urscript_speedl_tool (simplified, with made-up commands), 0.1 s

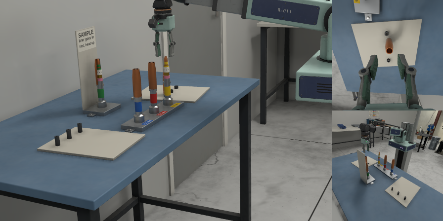R -23 377 1955, 0 100 -1, -93 1 36, 41. Camera 1388, -1 29 96, 100 5 0

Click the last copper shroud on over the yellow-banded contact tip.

speedl(in_tool([-0.016, 0.008, 0.085, 0.01, 0.01, -0.20]), a=5)
rq_move(147)
